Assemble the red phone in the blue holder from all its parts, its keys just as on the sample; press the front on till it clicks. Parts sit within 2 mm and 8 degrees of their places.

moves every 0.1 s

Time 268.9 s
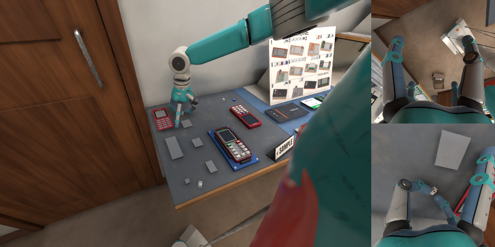C543 R495594365501600501402501521013t500486610i594500610m500513611r405500609e556508343 L396496262501600500571500571126t500573623i573500623m500427623r427500623e379460194 E455543

Rt500500501i500500499r499500500
Rt500502501i502500498m500497501r499500499
Rt500505500i502500499m500496501
Rm500495500r499500499
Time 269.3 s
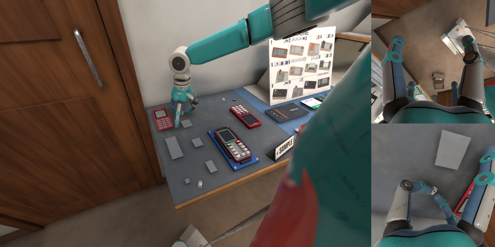C543 R495594365501600501402501521010t500488611i596500608m500511612r404500609e556508343 L396496262501600500571500571126t500573623i573500623m500427623r427500623e379460194 E455543

Rt500505500m500494500
Rt500505500m500494500
Rt500505500m500495500
Rt500501499i499500501m500498498r501500501
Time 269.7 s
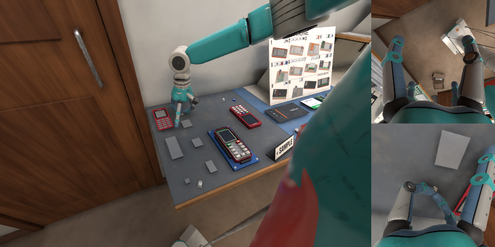C543 R495594365501600501402500521002t500492613i597500608m500507613r404500609e556508343 L396496262501600500571500571126t500573623i573500623m500427623r427500623e379460194 E455543

Rr502500501
Ri498500501r502500502
hold
hold
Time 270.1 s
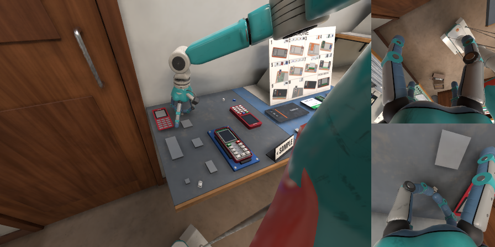C543 R495594365501600501402501521002t500492612i594500610m500508612r405500610e556508343 L396496262501600500571500571126t500573623i573500623m500427623r427500623e379460194 E455543

Ri499500501
hold
R500497499
R500493499
R501485500e504490505
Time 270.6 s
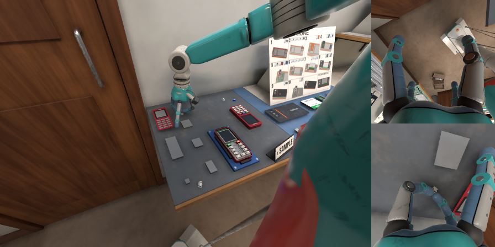C543 R495593365501600501402501521002t500492612i594500611m500508612r406500610e556508343 L396496262501600500571500571126t500573623i573500623m500427623r427500623e379460194 E455543

R502477499
R505477493500503500500
R511483486500507499500
R520490476500513498500
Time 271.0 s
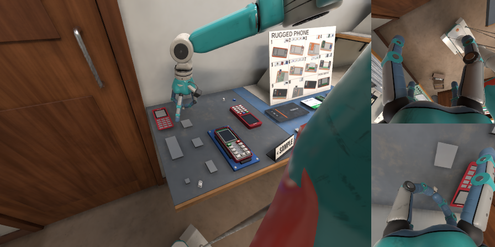C543 R498585362501600501403501526002t500492612i593500611m500508612r406500610e561502345 L396496262501600500571500571126t500573623i573500623m500427623r427500623e379460194 E455543

R529495465500519497500
R536498458499522497500
R539499455499524497500
R540499453499526496500
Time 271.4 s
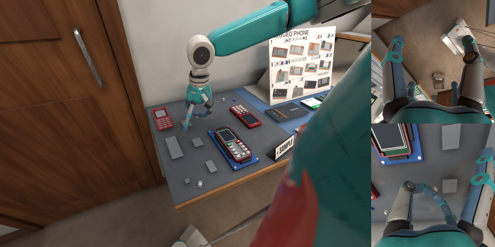C543 R512584344506600500417505555002t500492612i593500611m500508612r406500610e575501343 L396496262501600500571500571126t500573623i573500623m500427623r427500623e379460194 E455543

R540499452498526496500
R539499453498525496500e528497490
R540500454498525496500e528496489
R537499458498523497500e527496488
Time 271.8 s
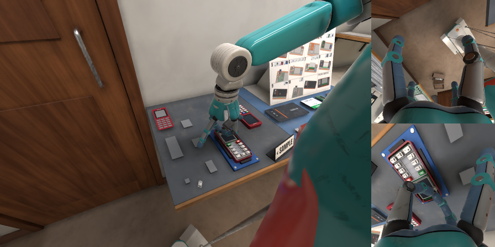C543 R530584323510599495444510582002t500492612i593500611m500508612r406500610e588500338 L396496262501600500571500571126t500573623i573500623m500427623r427500623e379460194 E455543

R530499464498520498500e523496489
R521500474498515499500
R513502485499508499500
R506502494499503499500
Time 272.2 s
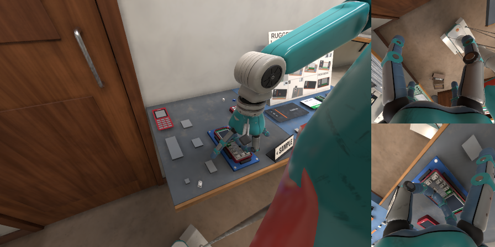C543 R539584312510599490464513592002t500492612i593500611m500508612r406500610e596499334 L396496262501600500571500571126t500573623i573500623m500427623r427500623e379460194 E455543

R502501498
hold
hold
hold
R500502500
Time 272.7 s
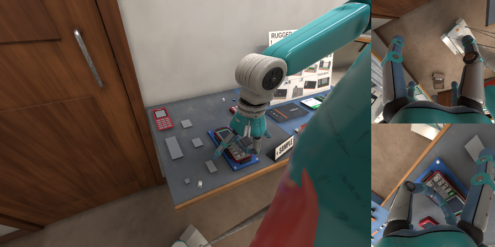C543 R540585311511599489465514592002t500492612i593500611m500508612r406500610e596499334 L396496262501600500571500571126t500573623i573500623m500427623r427500623e379460194 E455543

R500505500
R501506499
R501505498
R501504499
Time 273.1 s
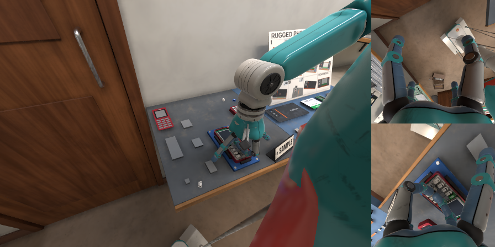C543 R540588311511599489464514592002t500492612i593500611m500508612r406500610e596501333 L396496262501600500571500571126t500573623i573500623m500427623r427500623e379460194 E455543

hold
R499500500
R497499499
R497499500
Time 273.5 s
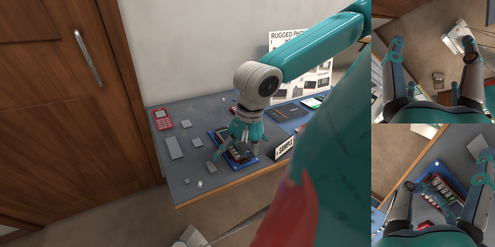C543 R540588311511599489465514592002t500492612i593500611m500508612r406500610e595502333 L396496262501600500571500571126t500573623i573500623m500427623r427500623e379460194 E455543

R498499501m500499499
R499499501m500499500
Rt500499500m500501500
Rt500498500m500502500
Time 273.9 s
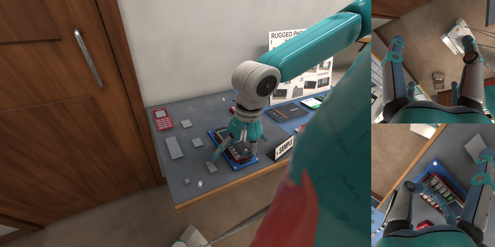C543 R539588311511599489464514592002t500492612i593500611m500508612r406500610e595502334 L396496262501600500571500571126t500573623i573500623m500427623r427500623e379460194 E455543

Rt500496500m500504500
Rt500497500i501500499r499500499
Ri502500498
Rm500501500r498500498
